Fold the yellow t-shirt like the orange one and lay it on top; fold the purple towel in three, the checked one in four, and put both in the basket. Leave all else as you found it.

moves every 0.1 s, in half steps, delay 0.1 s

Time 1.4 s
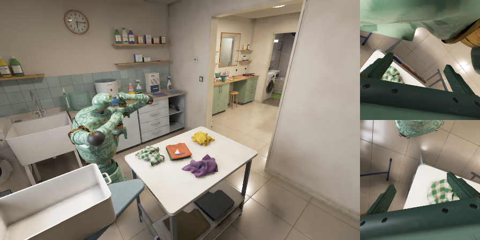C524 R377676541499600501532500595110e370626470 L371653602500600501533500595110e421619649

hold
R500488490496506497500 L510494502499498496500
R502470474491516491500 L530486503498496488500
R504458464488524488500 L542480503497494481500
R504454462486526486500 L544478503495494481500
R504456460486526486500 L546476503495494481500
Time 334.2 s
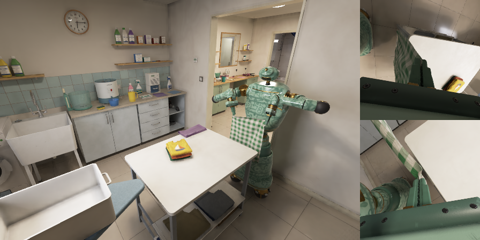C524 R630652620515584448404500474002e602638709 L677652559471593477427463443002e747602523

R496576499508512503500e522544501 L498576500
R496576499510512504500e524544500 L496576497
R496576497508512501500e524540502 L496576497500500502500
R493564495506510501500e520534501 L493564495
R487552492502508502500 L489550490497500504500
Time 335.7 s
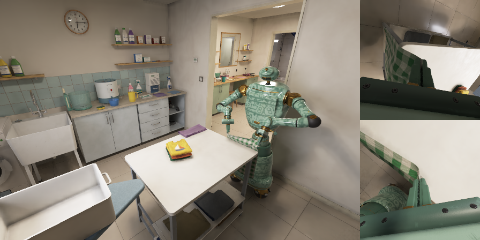C524 R615693608499587451400500502002e615660705 L663693548462587470431451446002e742629526

R451494462493514503500 L451494462495500505500
R451494462493512503500 L451492462495500505500
R451494462493512503500 L451492462497500506500
R451494462493512503500 L452494460497500508500
R453494462493512503500 L453494462495500507500
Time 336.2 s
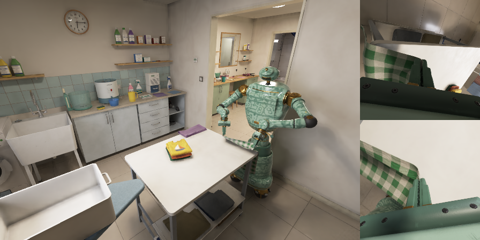C524 R602693598492584447401499513002e615661697 L650693538458584467434446448002e736630527

R453494462493512503500 L453494462495500505500
R453494462491514503500 L453494462495500505500
R451494464491514503500 L451494462495500505500
R451494462494512501500e504498460 L453494462495500505500
R453494462494512501500 L453494462497500508500
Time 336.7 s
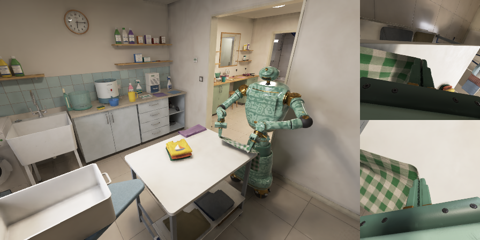C524 R590692588485581443403499524002e615660688 L637692528454581464436441450002e729630528

R453496462493512503500 L453494462497500508500e468496509
R451496464493514503500 L453496462495500505500
R451494464493514503500 L453494462495500505500
R453494464493512503500 L453494462495500505500
R453492464493512503500 L453494462495500505500
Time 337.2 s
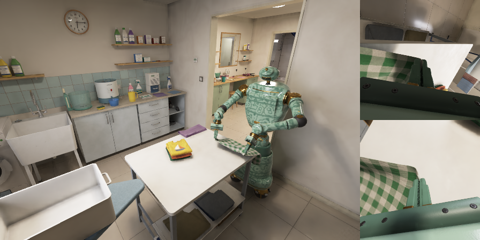C524 R577692578478577441406500534002e615657677 L624691518450577461439437452002e721630531

R451494464493514503500 L453496464495500505500
R451494464493514503500 L453496464495500505500
R455494465495512503500 L457494465495500505500
R471494477 L473494478
R489496492498504502500
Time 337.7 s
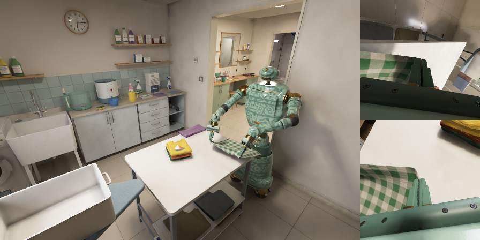C524 R564691568471574439410500544002e616651664 L612691508447574459442433455002e710631537

L500498500500500502500
hold
hold
hold
hold
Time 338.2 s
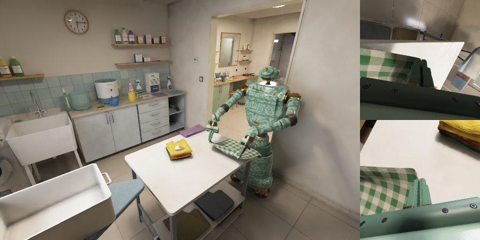C524 R563690567469573439411500545002e616650663 L611690507446573458442432455002e709631538

hold
hold
hold
hold
hold
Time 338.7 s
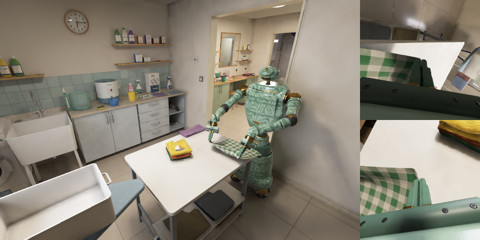C524 R563690567469573439411500545002e616650663 L611690507446573458442432455002e709631538

hold
hold
hold
hold
R491484494 L491484493
